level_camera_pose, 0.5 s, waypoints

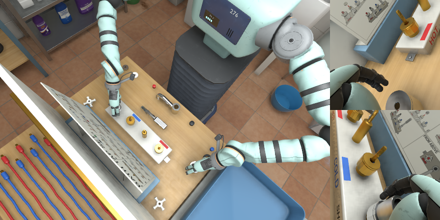R -148 826 343, 0 100 0, -7 0 -100, 49, tips 13 9 104, 20 70 105, 6 71 105. L 202 817 82, 0 100 0, 92 0 40, 67, tips 13 1 105, 20 -79 106, 5 -79 106. Base. Camera 881, 8 92 38, 100 -9 0
R463706336500600500493500400049t500500500i500500500m500500500 L551704270500600500592500540067t500500500i500500500m500500500 B500500500

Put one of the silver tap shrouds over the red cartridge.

R463707336500600500500500400038t500506500i500494500m500494500 Lm500499500
